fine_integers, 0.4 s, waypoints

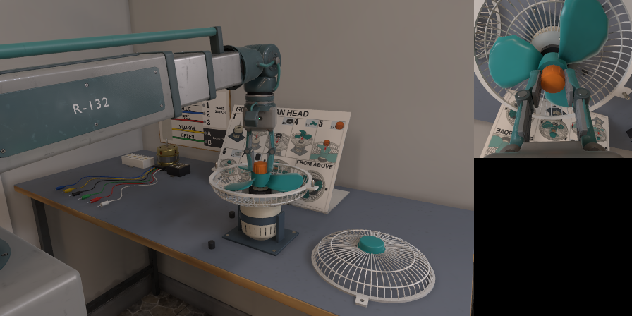R 640 -40 186, 0 0 -100, -39 92 0, 30. Base. Camera 0 -428 412, 79 56 -27, 57 -82 -2
64025,-3960,18572,6212,-30777,63,3033,0,0,0

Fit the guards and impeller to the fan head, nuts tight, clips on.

64006,-3956,18588,3824,-31199,13,1788,-3,-5,0
